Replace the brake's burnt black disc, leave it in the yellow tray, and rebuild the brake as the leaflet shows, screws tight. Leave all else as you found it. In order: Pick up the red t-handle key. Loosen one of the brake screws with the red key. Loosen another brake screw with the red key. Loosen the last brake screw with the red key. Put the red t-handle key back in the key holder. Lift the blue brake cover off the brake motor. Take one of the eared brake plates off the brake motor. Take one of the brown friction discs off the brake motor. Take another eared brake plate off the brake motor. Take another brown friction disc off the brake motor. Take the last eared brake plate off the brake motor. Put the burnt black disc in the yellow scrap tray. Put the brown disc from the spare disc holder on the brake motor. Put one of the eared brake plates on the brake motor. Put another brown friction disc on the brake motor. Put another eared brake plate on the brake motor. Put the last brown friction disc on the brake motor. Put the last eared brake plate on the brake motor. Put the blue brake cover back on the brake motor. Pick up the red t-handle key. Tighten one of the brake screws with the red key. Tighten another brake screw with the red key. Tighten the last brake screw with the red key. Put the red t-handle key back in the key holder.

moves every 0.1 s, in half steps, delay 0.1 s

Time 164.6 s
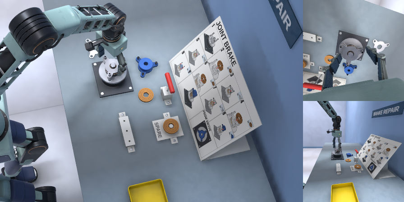C564 R496863460500600500430500571093e449740409

R500500500500500500475
hold
hold
hold
R500500500
hold
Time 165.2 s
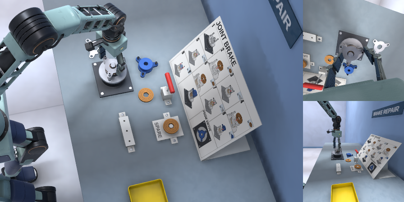C564 R496863460500600500430500571079e449740409

R500498500
R500488500
R500476500
R500466500
R501462504
R508462526
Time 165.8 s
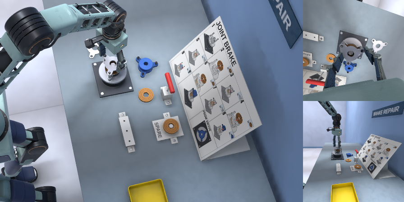C564 R496856460500600500430499571079e447738407

R515466552
R523480578
R526494594
R526514599
R527532597
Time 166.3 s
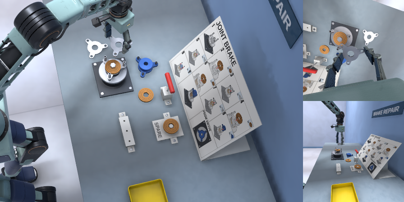C564 R502853481499600499430500571079e453747419

R525556585
R521574571
R515588552
R509592533
R504584518
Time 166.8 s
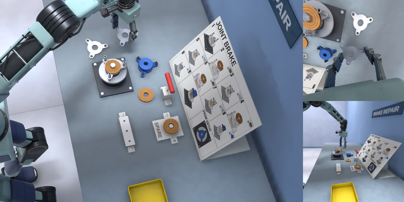C564 R507870498499600499430500571079e460763432

R504564506
R502540501
R498524499
R498514499
R500508500
